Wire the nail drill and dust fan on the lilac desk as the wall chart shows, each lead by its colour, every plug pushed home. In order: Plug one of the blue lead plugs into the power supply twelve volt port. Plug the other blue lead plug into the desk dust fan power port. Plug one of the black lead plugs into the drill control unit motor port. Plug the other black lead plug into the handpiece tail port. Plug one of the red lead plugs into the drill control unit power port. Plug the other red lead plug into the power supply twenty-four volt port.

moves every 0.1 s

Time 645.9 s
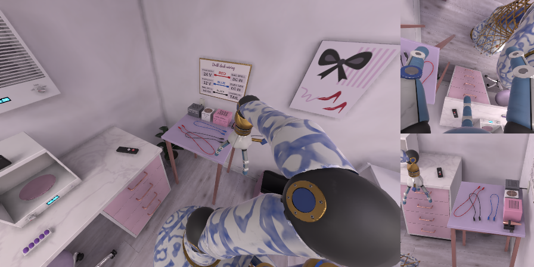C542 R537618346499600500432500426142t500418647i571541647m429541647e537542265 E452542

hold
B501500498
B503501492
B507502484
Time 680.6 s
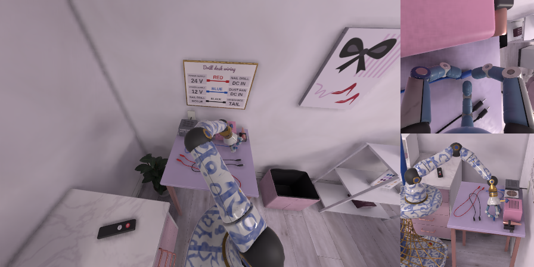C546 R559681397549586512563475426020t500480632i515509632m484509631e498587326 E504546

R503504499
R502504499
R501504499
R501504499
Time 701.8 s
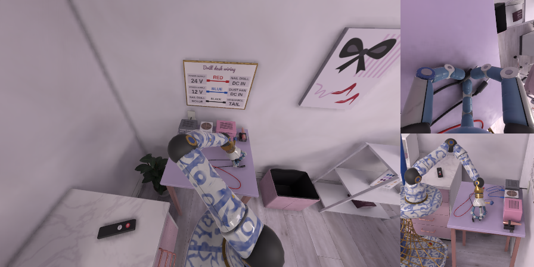C546 R560685371550586507555474421012t500487632i513507631m488507632e485584316 E504546

Rt500503499
hold
hold
R500496500
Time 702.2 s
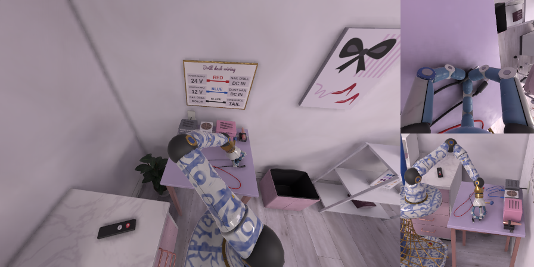C546 R560685371550586507555474421009t500487632i510505630m488508632e485584316 E504546

R500489501500499500500
R499485503501496497500t500503498i497499500m505496497
R497485504501493494500i497499499m505496496
R496488505502489491500t500504497m506496496
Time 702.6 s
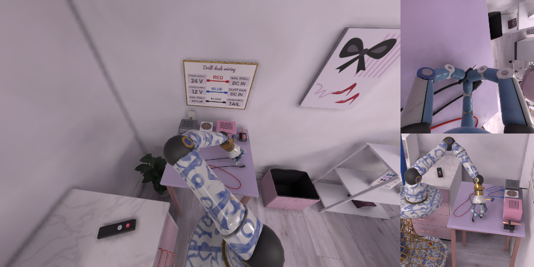C546 R559679373554583512560472425007t500487632i508504630m489508633e483582313 E504546

R497491505503487490500
R497493505503486489500i498499499m506495495
R497495505504485489500
R497496506504485490500
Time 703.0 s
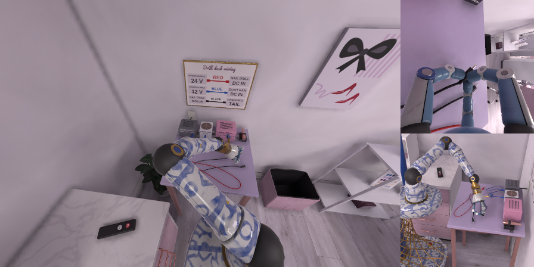C546 R558676375562573529570466437007t500487632i507504629m489508633e477585306 E504546

R496496506505485491500t500505496i498499499m506494494
R496497507505484492500t500504497i499500500m505495495
R497497507505483492500i499499500
R497498508505483494500i500500501
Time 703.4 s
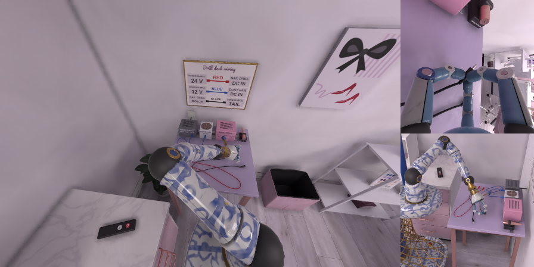C546 R556674379561563548579461452007t500487632i507504629m489508632e474584303 E504546

R497498509505483495500
R497499510504482496500t500505497i498499500m506494495
R497500510503482497500t500506496m507494494
R498500511502482499500i497498499m508493493
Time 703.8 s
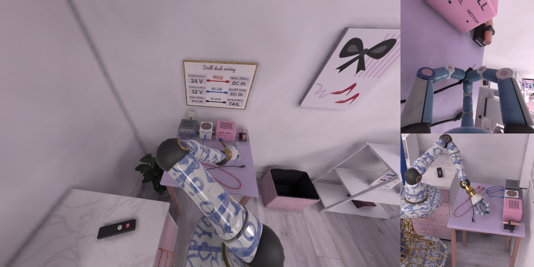C546 R555674384549557566586458471006t500487632i507504629m489508632e480579307 E504546

R498501512501481500500
R498501513500481501500
R498502513499481501500i498499500m507494494e532490520
R499502513498481502500e531492519
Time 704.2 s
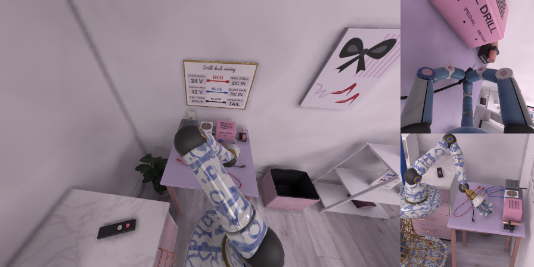C546 R553674390530557577591458496006t500487632i506503629m489507632e492573315 E504546

R499503514498482502500e533493518
R500504516497484502500i499500500e531496517
R501506518497487501500e526500516
R501506519498492501500e518504513
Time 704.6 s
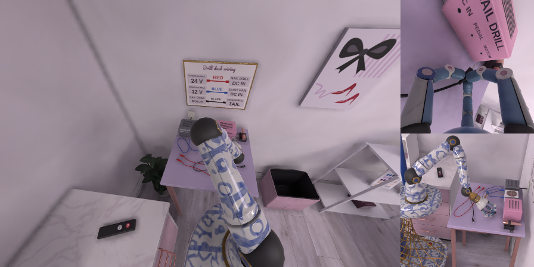C546 R552677397512560579590460516006t500487632i506503629m489508633e503572321 E504546

R502506517i500500501
R502503510
R501501503t500505497i501500502m505494495
Rt500504497i502501503m504494496
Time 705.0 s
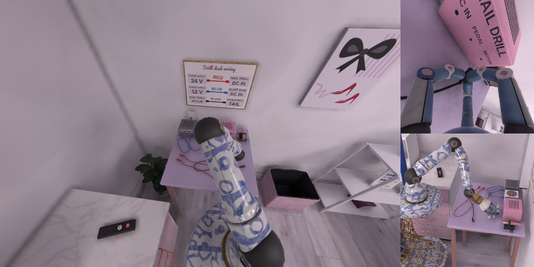C546 R552678400511561579590461518006t500487633i507503629m489508633e506574324 E504546

hold
hold
R500499501i501501501
R500498503
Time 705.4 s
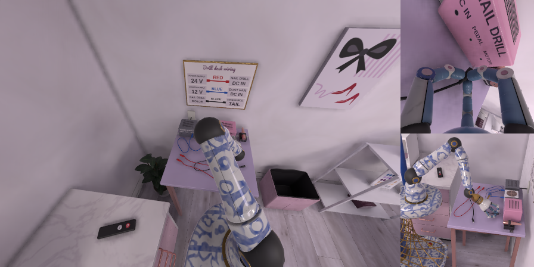C546 R552677401511561579590461518008t500487633i508504631m488507633e506574324 E504546

R500498504
R500498504501500499500
R500497504i499500499m504495496
R500497504
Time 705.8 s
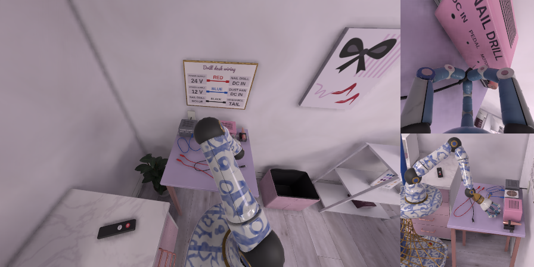C546 R552676403511560579590460517008t500487632i508504631m488507633e506574324 E504546

R500497504
R500498504
R500499503i499499500m505495496
Ri499499499m505495495
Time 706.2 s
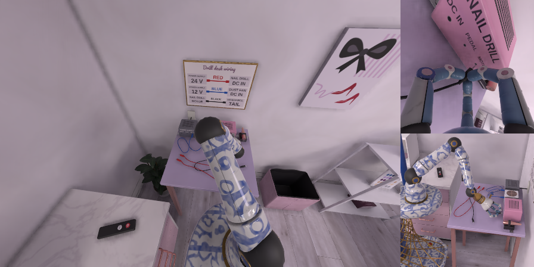C546 R552676404512560579590460517008t500487632i508504630m488507633e507574324 E504546

R501500501
R501501501
R501501502
hold
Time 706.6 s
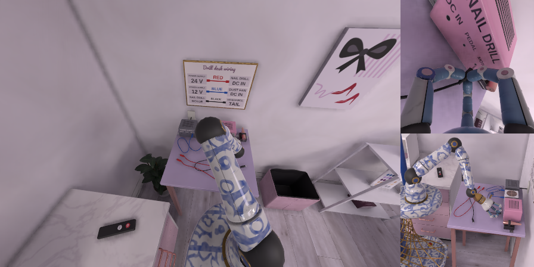C546 R553676405512560579590460517007t500487632i508504629m489507632e507574324 E504546

R501500501
R501501501
R501501501
R501500501
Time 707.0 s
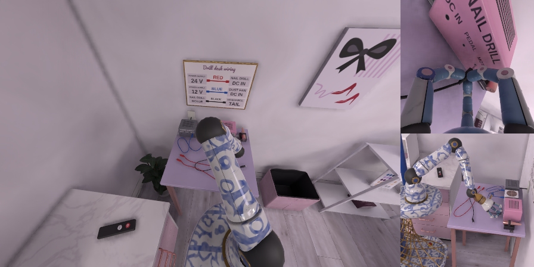C546 R553677405511560579590460517007t500487632i508504629m489507632e507574325 E504546

R501500501
R501501501
R501501501
R501500502
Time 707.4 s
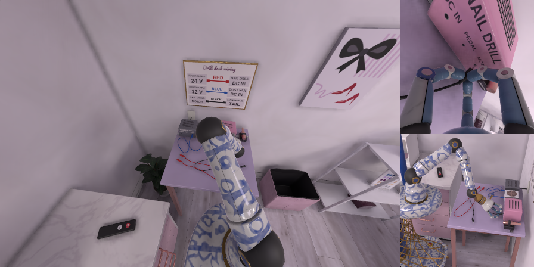C546 R553677406511560579590460517007t500487632i508504629m489507632e508575325 E504546

R501500502
hold
R500499500t500506496i498499499m506494495
hold
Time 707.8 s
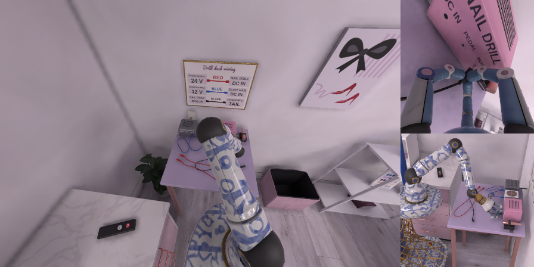C546 R553677406511560579590460517007t500487632i507504629m489507632e508575325 E504546

Ri498499500
hold
hold
hold
R500498501t500505497i500500501m505494496
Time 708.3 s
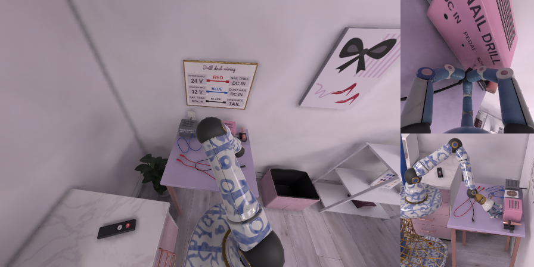C546 R553677406511560579590460517007t500487632i507504629m489507632e508575325 E504546

R500496501
R500495502503499500500t500505496
R500495504506499499500t500506496i499499500m506494495
R501497506505500499500i496498497m507494494
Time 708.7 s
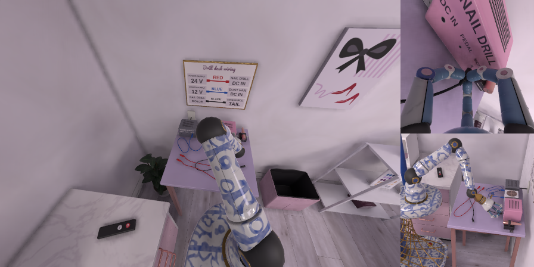C546 R553675406511557582590459517007t500487632i507503630m488507632e507575325 E504546

R501499507503500499500t500507496m508493494
Rm507493494
R500499503501500500500
Rt500507495
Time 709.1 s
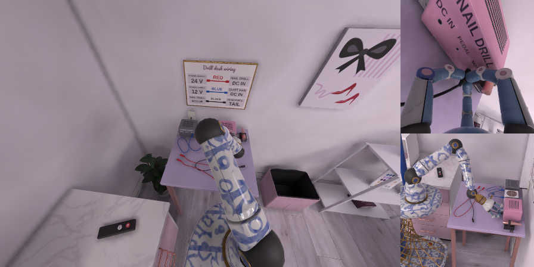C546 R553675408512555583589458515006t500487632i506503629m488507632e507576326 E504546

hold
Rt500505496i499499499m506495495
R500500501t500502499i499500500m502498499
Rt500499500i501500500m500501500
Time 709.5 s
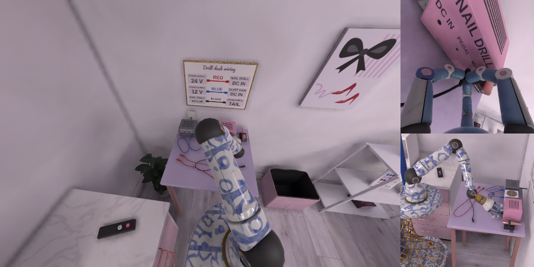C546 R553675408512554583589458515006t500486632i505503628m488507632e507576326 E504546

R500500499t500499500i501501500m499501500
R500501498501500500500t500498500i502501500m498501500
R499503495506500500500t500497500i503502500m497501500
R498503493512500499500t500496500i504502500m497502500
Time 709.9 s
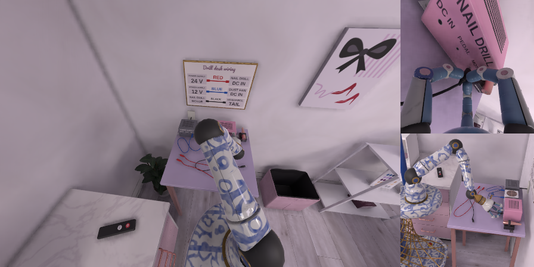C546 R553675407512551585589457514011t500484632i507504628m486508632e505578326 E504546

R497503494515500498500i504503501m498501500e482530506
R498503495515500497500t500499500i506504502e483532506
R499503497516500497500i505503503e487534507
R500503498515500498500t500504500i501500503m502499500
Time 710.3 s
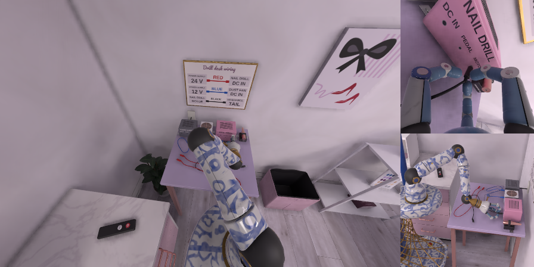C546 R553676405513532594588452504019t500481632i513507630m484509632e499590329 E504546

R500502499510500499500t500506500i498499502m504498500
R500501500
R500500501t500505500i496498500m504498500
R500500502t500504500i496498500m504498500
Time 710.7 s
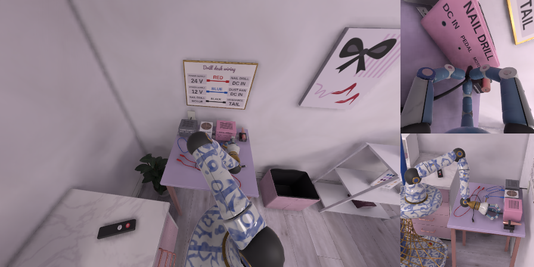C546 R553676405513524596588452500010t500487632i511506632m488507632e499596330 E504546

Rt500504500i496498500m504498500
R500500501t500499500i499500500m500500501
R500499503t500504497i495497496m505497496
R501499505
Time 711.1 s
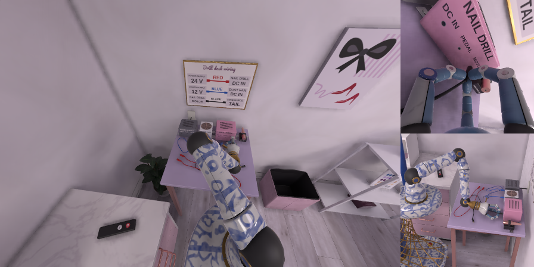C546 R553676405513524596587452500007t500489632i510505633m489506632e499595330 E504546

R501499506t500504498i495497497m506497497
R502499508
R502499509
R502499511
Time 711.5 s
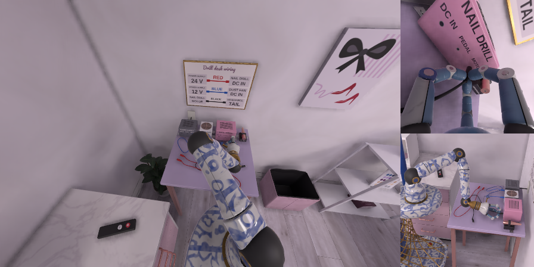C546 R553676407514524596587452500007t500489632i509506632m489506632e499595331 E504546

R501500511
R501500510
hold
hold
R501500506
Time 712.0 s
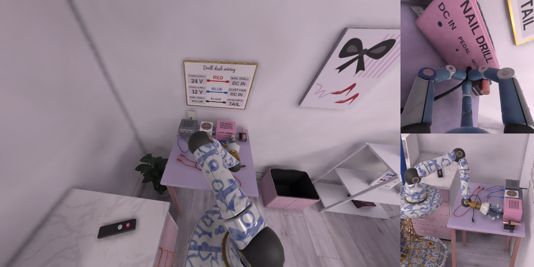C546 R553676408514524596587452500007t500489631i509505632m488506631e500595331 E504546

R500500503
R500500502e497502499
R500500503
hold
